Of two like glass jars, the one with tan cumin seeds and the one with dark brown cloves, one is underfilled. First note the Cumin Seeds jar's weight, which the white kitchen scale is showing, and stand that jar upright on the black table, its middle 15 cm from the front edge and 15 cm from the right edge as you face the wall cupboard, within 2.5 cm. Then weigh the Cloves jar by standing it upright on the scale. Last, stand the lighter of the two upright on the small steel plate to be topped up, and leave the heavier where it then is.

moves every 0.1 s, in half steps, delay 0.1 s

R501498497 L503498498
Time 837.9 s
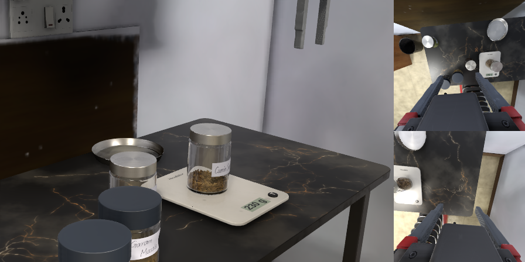C518 R561550562500600500562500579080e583488518 L457514468500600500562500579080e489447430

R496500493
R486504487501500502500
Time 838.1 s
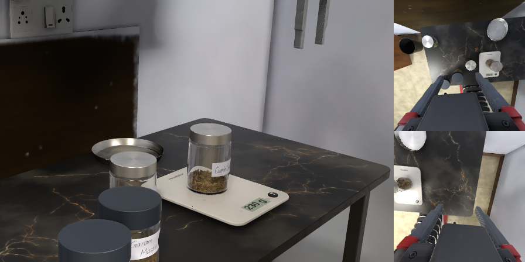C518 R561550562500600500562500579080e582488518 L458514468500600500562500579080e489447430

R467512473506500506500e506522485
R444520453508500510500e522542483
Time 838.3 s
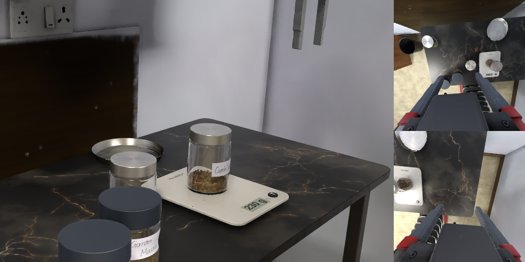C518 R559550561500600500562500579080e582488518 L458514468500600500562500579080e489447430

R431528433510500513500e543556478
R430532415511500516500e553558480 L503496496
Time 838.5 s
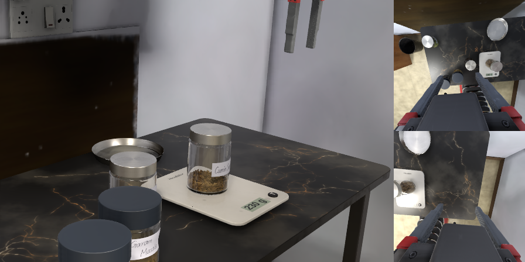C518 R553553556496600504562499578080e586493515 L458514468500600500562500579080e489447430

R436532405512500518500e557558479
R444530400513500520500
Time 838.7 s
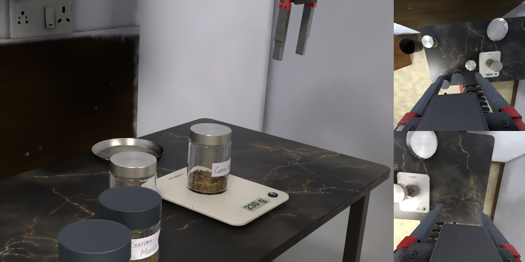C518 R548555551493599508562499578080e588495515 L458514468500600500562500579080e489447430

R452526398512500521500
R456526392513500523500e542558465 Le498500505
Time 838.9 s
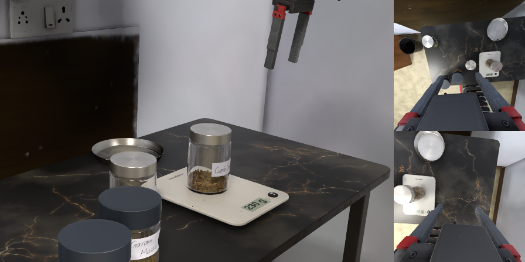C518 R543558541486598513562498578080e595502511 L458514468500600500562500579080e489447430

R458526384514500524500
R455524378516500525500
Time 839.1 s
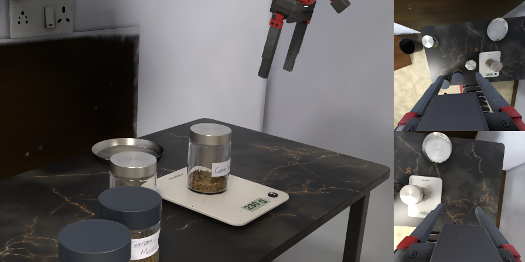C518 R540561534483597516562498578080e597504510 L458514468500600500562500579080e489447430

R456526376516500525500
R455524374514498524500
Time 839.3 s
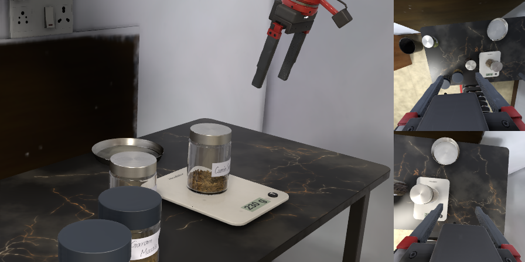C518 R536563524476595521562498578080e600509505 L457514468500600500562500579080e489447430

R456526376513498523500
R454528381512498521500
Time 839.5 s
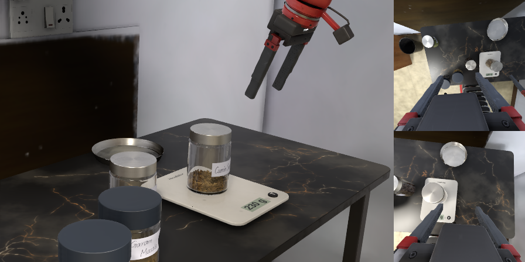C518 R532566511469591526562499578080e601515497 L457514468500600500562500579080e489447430

R452532389512500518500
R457538419507500512500
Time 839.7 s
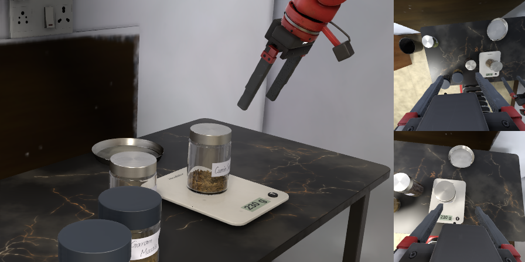C518 R528569501463588530562499578080e600518491 L458514468500600500562500579080e489447430

R461536451504500507500
R472530479
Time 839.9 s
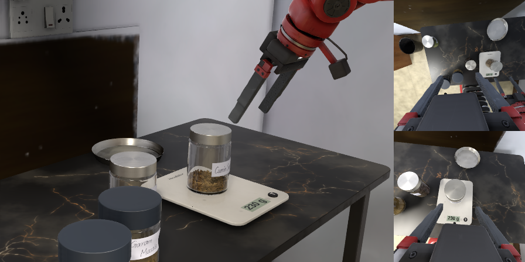C518 R524572496461587531562500578080e598521487 L457514468500600500562500579080e489447430

R482522496
R490510503
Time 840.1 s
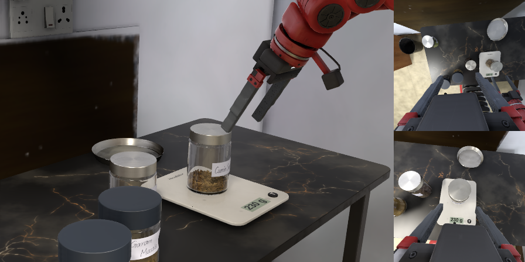C518 R522574495461587531562500578080e597522487 L457514468500600500562500579080e489447430

hold
hold
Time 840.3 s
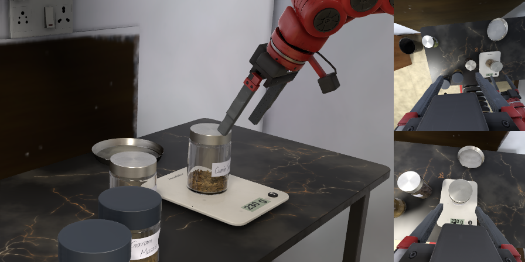C518 R521575496461587531562500578080e596522487 L457514468500600500562500579080e489447430

R502498499
hold
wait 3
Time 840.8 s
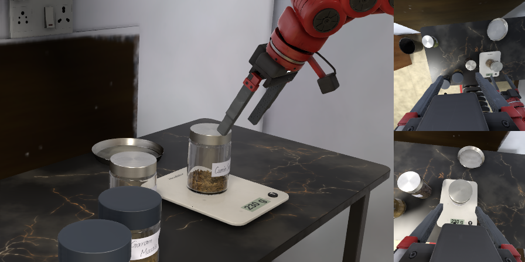C518 R521575496461587531562500578080e596522487 L457514468500600500562500579080e489447430

R503496498
hold
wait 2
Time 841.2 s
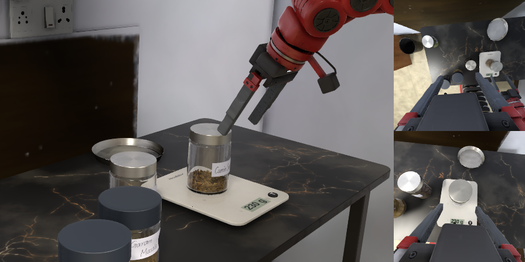C518 R521575496461587531562500578080e596522487 L457514468500600500562500579080e489447430

R497506504
R490516510
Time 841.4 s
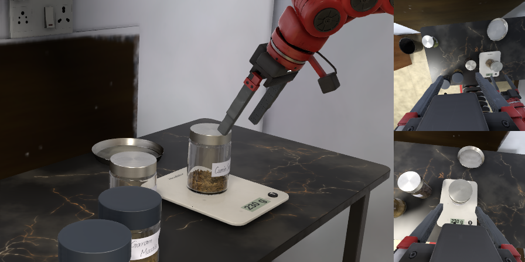C518 R521575496461587531562500578080e596522487 L457514468500600500562500579080e489447430

R475534521
R462550530
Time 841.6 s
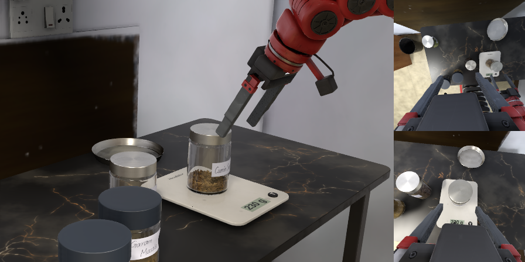C518 R520578497461587531562500578080e595523487 L458514468500600500562500579080e489447430

R452560536
R453564540
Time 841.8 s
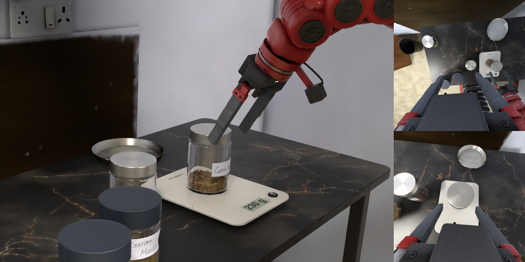C518 R516583500461587531562500578080e592525486 L457514468500600500562500579080e489447430

R459554534
R469544526
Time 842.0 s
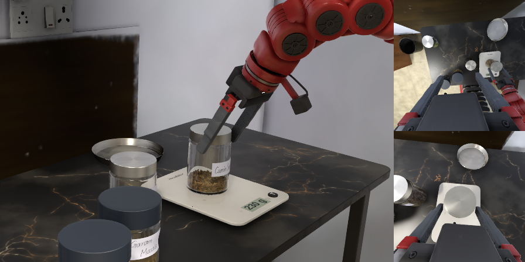C518 R512588504461587531562500578080e588527486 L457514468500600500562500579080e489447430

R478530517 L503498498
R484522511
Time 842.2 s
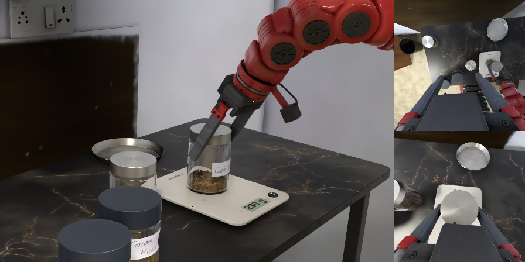C518 R509592506461587531562500578080e586529485 L457514468500600500562500579080e489447430

R488512507
hold
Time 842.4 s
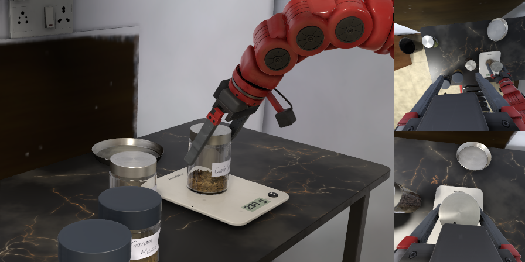C518 R508593507461587531562500578080e585530484 L457514468500600500562500579080e489447430

hold
R502496499500500500476
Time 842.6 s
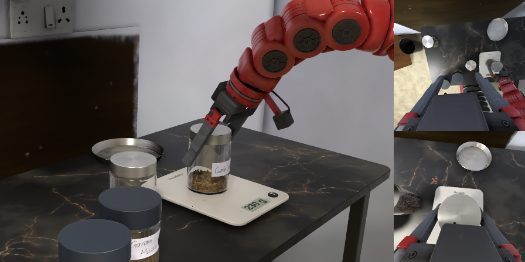C518 R508594507461587531562500578080e585530484 L457514468500600500562500579080e489447430

hold
hold
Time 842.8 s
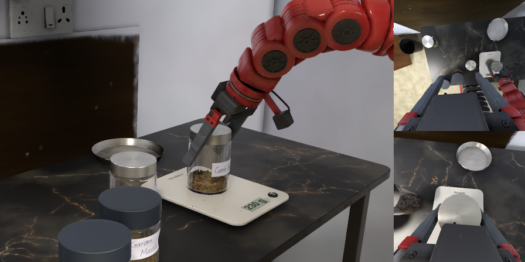C518 R508593507461587531562500578075e585530484 L457514468500600500562500579080e489447430

hold
hold
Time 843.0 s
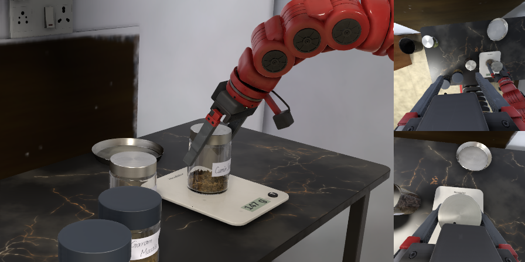C518 R508593507461587531562500578075e585530484 L457514468500600500562500579080e489447430

hold
R502486499
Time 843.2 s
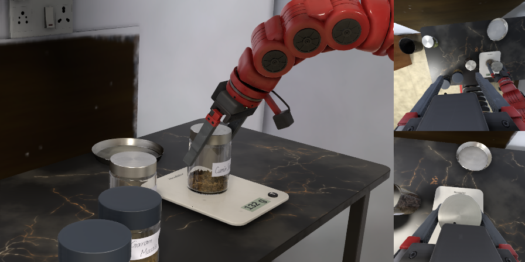C518 R508593507461587531562500578075e585530484 L457514468500600500562500579080e489447430

R503472501
R513456511
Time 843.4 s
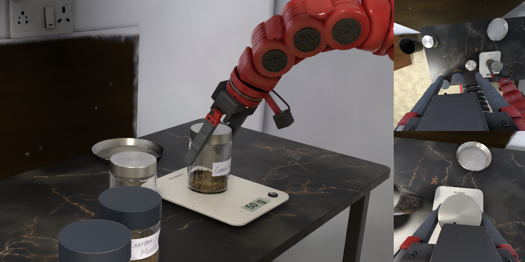C518 R508593507461587531562500578075e585530484 L457514468500600500562500579080e489447430

R528450526
R553460546500502500500
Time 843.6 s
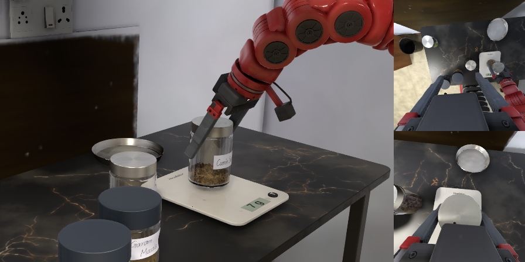C518 R509588508461587531562500578075e586527486 L457514468500600500562500579080e489447430

R573476565500504500500e564492537
R589490581500508500500
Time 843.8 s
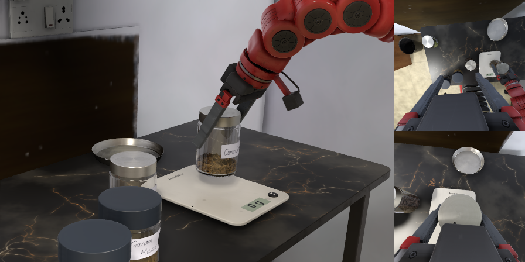C518 R515585513461587531563500578075e591525490 L457514468500600500562500579080e489447430

R597496588500510500500e579510531
R597498588500510500500
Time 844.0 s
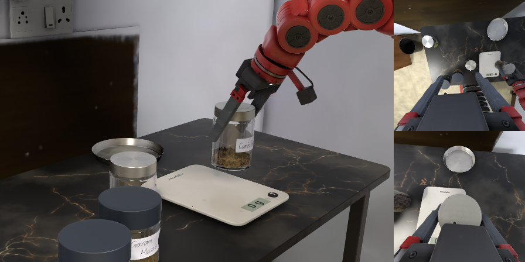C518 R522585520462587532565500576075e598526493 L457514468500600500562500579080e489447430

R599498587500510500500
R600498589500510500500e572506522
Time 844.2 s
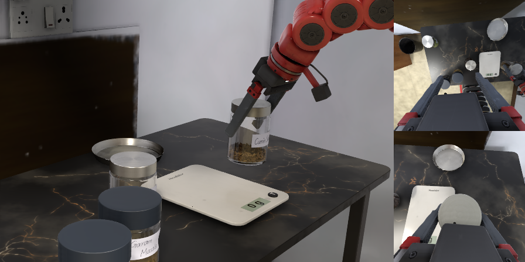C518 R530585528463587533567500574075e605526495 L457514468500600500562500579080e489447430

R600498589500510500500
R597498588501508502500
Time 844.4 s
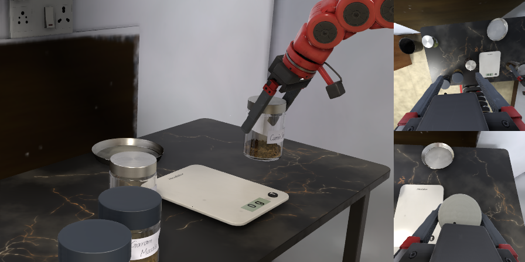C518 R537585533464587534568500573075e608526496 L457514468500600500562500579080e489447430

R593502585503508501500
R587514578502506499500
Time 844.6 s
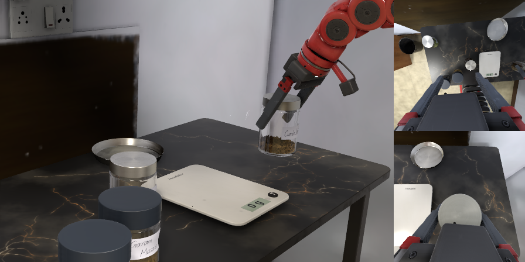C518 R546586543464587535570501571075e617526499 L458514468500600500562500579080e489447430

R576526566e533518507
R549532543
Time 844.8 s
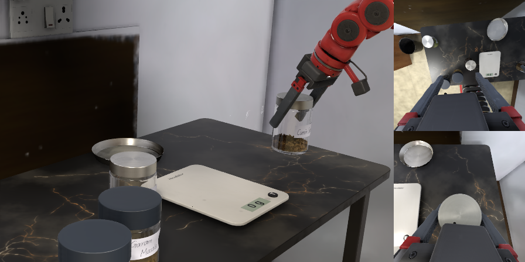C518 R553588549465587535571500570075e621527500 L458514468500600500562500579080e489447430

R529530523
R512520505
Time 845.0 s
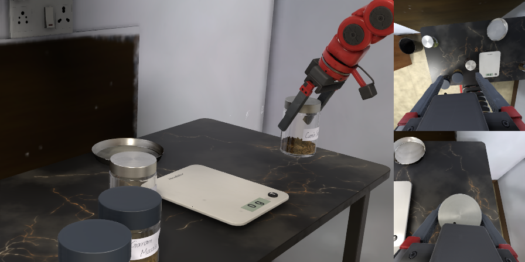C518 R556591552465587535572500570075e622529499 L458514469500600500562500579080e489447430

hold
R501500497
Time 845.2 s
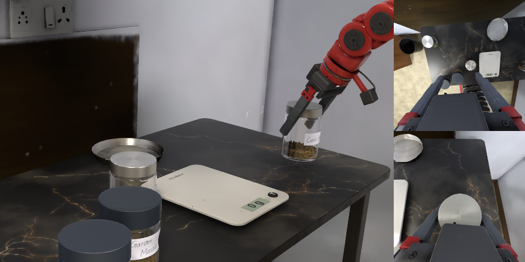C518 R557592552465587536572500570075e622530499 L457514468500600500562500579080e489447430

hold
hold
R501496497
